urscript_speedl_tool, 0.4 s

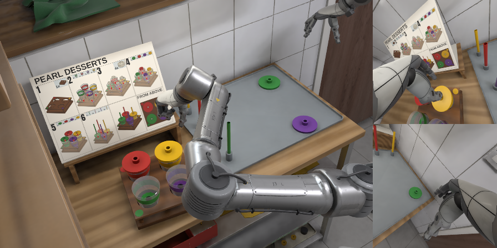R 455 865 1377, 0 100 0, -80 0 60, 104, tips 9 -10 133, 25 112 135, 6 113 135, -11 113 131. L -108 877 968, -1 100 0, 80 1 -61, 22, tips 14 -24 134, 17 -77 136, 7 -47 80, -11 -43 72. Base. Camera 1112, -5 68 73, 100 8 0

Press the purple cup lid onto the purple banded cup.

speedl(in_tool([-0.001, 0.000, 0.000, 0.00, 0.00, 0.00]), a=5) # right
rq_move(0) # right
set_thumb([0.000, 0.000, 0.000]) # right
set_index([0.000, 0.000, 0.000]) # right
set_middle([0.000, 0.000, 0.000]) # right
set_ring([0.000, 0.000, 0.000]) # right
speedl(in_tool([0.204, 0.118, 0.022, 0.01, 0.00, 0.10]), a=5) # left
rq_move(200) # left
set_thumb([0.000, 0.000, 0.000]) # left
set_index([0.000, 0.000, 0.000]) # left
set_middle([0.000, 0.000, 0.000]) # left
set_ring([0.000, 0.000, 0.000]) # left
set_base([0.000, 0.000, 0.000])
